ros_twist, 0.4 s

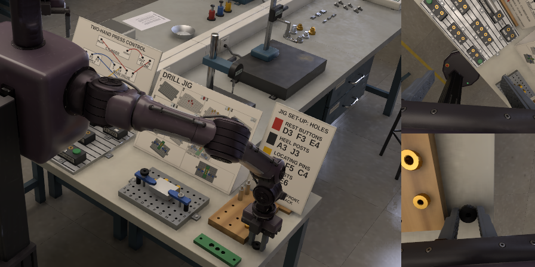R 365 -560 17, 0 0 -100, -8 -100 0, 28. L 367 248 454, 0 0 -100, 64 -77 0, 110. Base. Camera -858 -992 1274, 73 39 -57, 52 -85 8

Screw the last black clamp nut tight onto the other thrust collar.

right_twist: {linear: {x: 0.002, y: 0.022, z: 0.082}, angular: {x: 0.00, y: 0.01, z: 0.06}}
right_gripper: {position: 0.019}
left_twist: {linear: {x: 0.000, y: 0.000, z: 0.000}, angular: {x: 0.00, y: 0.00, z: 0.00}}
left_gripper: {position: 0.110}
cmd_vel: {linear: {x: 0.000, y: 0.000}, angular: {z: 0.000}}
